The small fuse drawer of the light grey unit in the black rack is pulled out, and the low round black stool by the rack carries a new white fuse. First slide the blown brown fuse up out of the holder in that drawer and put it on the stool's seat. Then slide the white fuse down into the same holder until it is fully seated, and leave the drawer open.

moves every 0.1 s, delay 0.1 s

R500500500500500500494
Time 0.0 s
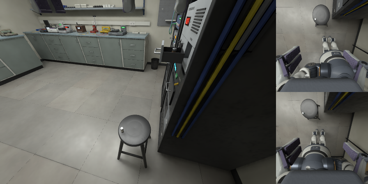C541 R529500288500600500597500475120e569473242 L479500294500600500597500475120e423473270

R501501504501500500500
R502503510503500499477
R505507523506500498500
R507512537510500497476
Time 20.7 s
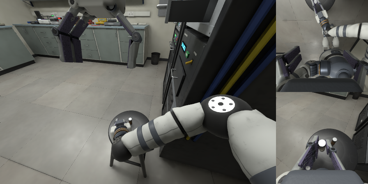C541 R474615318479562576596500527020e543542276 L478520293491592462597500475120e427486283

R500476500e498474497 L500477500e502471492
R500475500e498473496 L500475499e503470491
R500475500e498472496 L499475499e503469490
R501474501e498472496 L499474499e504469489
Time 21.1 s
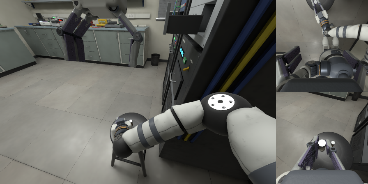C541 R475614321479562576596500526020e543539277 L479520295491592462597500475120e429482282

R501475501e498473496 L500476500501500500500e504469489
R501476500500500500500e498473495 L500476500e504470490
R500475500e497472494 L500475500e505469489
R500475500e496472493 L500476499e505468488
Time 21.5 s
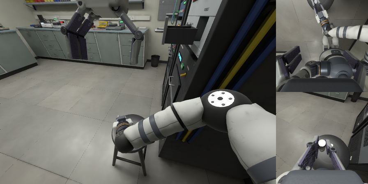C541 R476615324479561576596500526020e543538278 L480521298491592463597500475120e431480281

R500475500e496471492 L500475499e506467487
R500476500500500500500e495472491 L500476500e507467486
R500476500e495472489 L500476500e509467485
R500479499e494474487 L500480501e511468485
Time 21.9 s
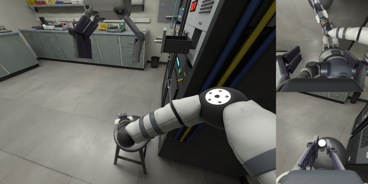C541 R477616329480561576597499526020e542538280 L481522303491592462597500475120e436479281

R500485498e493477485 L500485501e511471486
R500493497498500500500e495486488 L501492502500500500500e511480490
R499500497e498495493 L501499503499500500500e510490494
R500504497e500501499
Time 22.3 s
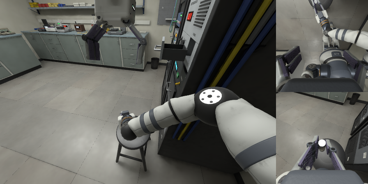C540 R479621336480562576597500526020e542542283 L483527311491592462597500475120e442481284

R500501499e501500501 L500501501
L499497499501500500500
hold
hold
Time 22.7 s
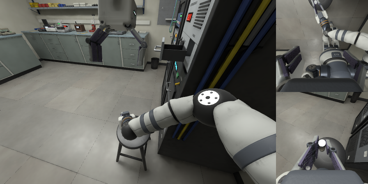C541 R479622335480563575597500526020e542543283 L483527311491592461597499475120e442480284

R504494501
R511488501500502500500
R521478501500504500500
R531470501500506500500
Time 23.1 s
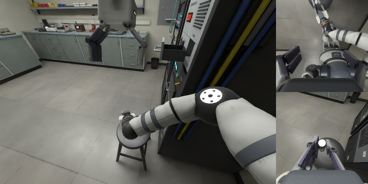C541 R480620335480563575597500526020e543541283 L483527311491592461597500475120e442480284

R539462501500508500500
R543458501500509500500
R545456501500510500500
R545456502500510500500
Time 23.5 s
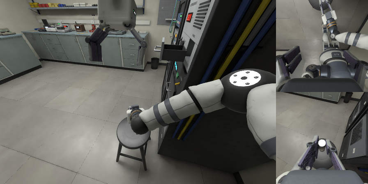C541 R496605335487563577599501516020e557525282 L483527311491592461597500475120e442480284

R546456502500510499500
R545456502500509499500
R545455502500509499500
R543453502500510500500
